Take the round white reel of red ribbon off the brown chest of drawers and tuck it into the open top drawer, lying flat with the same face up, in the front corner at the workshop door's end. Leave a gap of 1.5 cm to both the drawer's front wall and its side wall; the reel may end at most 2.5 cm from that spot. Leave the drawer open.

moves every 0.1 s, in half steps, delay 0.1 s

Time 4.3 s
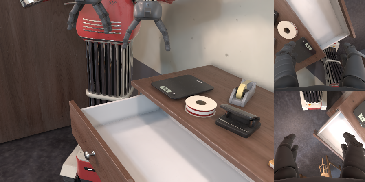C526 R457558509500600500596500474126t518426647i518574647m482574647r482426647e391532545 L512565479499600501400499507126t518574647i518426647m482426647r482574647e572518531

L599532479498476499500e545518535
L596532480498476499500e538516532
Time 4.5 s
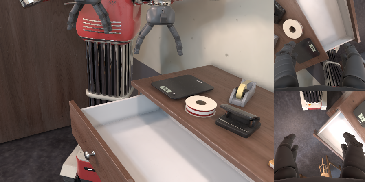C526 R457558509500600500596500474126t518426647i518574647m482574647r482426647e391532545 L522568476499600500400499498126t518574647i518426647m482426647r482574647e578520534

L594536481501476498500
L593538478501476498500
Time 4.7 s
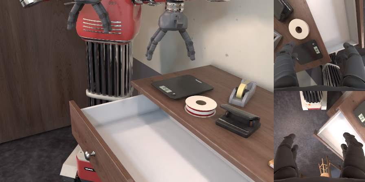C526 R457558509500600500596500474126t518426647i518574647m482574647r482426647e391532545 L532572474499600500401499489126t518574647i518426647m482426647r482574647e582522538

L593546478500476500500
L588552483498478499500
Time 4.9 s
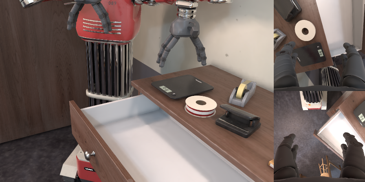C526 R457558509500600500596500474126t518426647i518574647m482574647r482426647e391532545 L542577472500600501402500481126t518574647i518426647m482426647r482574647e585524540

L581562484498476499500
L571572486500476500500
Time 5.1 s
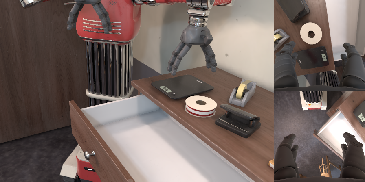C526 R457558509500600500596500474126t518426647i518574647m482574647r482426647e391532545 L551583470500600500404500473126t518574647i518426647m482426647r482574647e587527543

L552578490500478500500
L527578495498484499500
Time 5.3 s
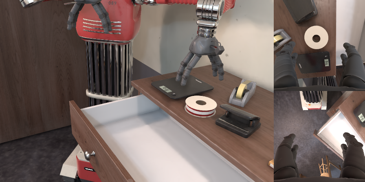C526 R457558509500600500596500474126t518426647i518574647m482574647r482426647e391532545 L558591468499600501407500464126t518574647i518426647m482426647r482574647e589530544

L509564500498490499500
L504542502
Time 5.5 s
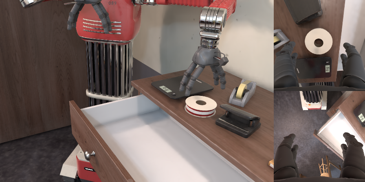C526 R457558509500600500596500474126t518426647i518574647m482574647r482426647e391532545 L560600468500600500409500459126t518574647i518426647m482426647r482574647e589532544

L502522501
L499508502
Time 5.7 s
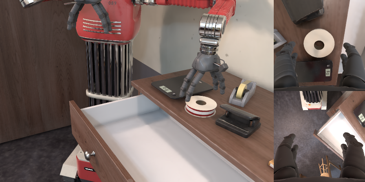C526 R457558509500600500596500474126t518426647i518574647m482574647r482426647e391532545 L561604467500600500409500458126t518574647i518426647m482426647r482574647e589534544

L499502502
hold
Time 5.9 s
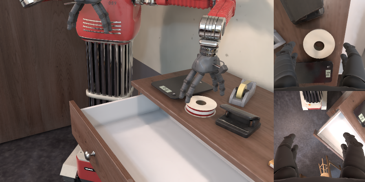C526 R457558509500600500596500474126t518426647i518574647m482574647r482426647e391532545 L561604468500600500409500458126t518574647i518426647m482426647r482574647e589534544

hold
hold
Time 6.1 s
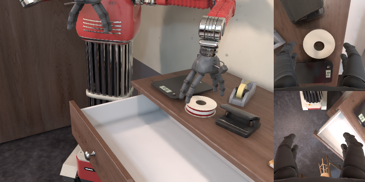C526 R457558509500600500596500474126t518426647i518574647m482574647r482426647e391532545 L561605467500600500409500458126t518574647i518426647m482426647r482574647e589534544

hold
L499496502
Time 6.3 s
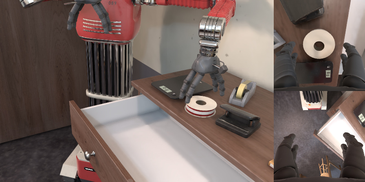C526 R457558509500600500596500474126t518426647i518574647m482574647r482426647e391532545 L561605467500600500409500458126t518574647i518426647m482426647r482574647e589534544

L498494504
hold
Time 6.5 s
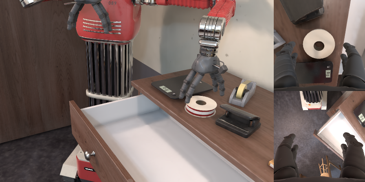C526 R457558509500600500596500474126t518426647i518574647m482574647r482426647e391532545 L560605467500600500409500458126t518574647i518426647m482426647r482574647e589534544

hold
hold
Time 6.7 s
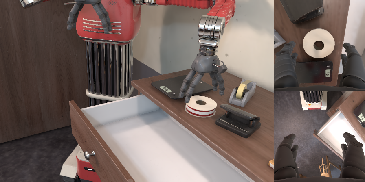C526 R457558509500600500596500474126t518426647i518574647m482574647r482426647e391532545 L560604468500600500409500458126t518574647i518426647m482426647r482574647e589534544

L504508502
L504520502t500498500i500502500m500502500r500498500e496498494
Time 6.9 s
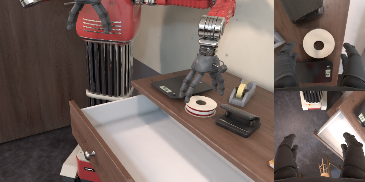C526 R457558509500600500596500474126t518426647i518574647m482574647r482426647e391532545 L560604468500600500409500458126t518574647i518426647m482426647r482574647e589534544

L503532504t500495500i500505500m500505500r500495500
L499536502t500495500i500505500m500505500r500495500
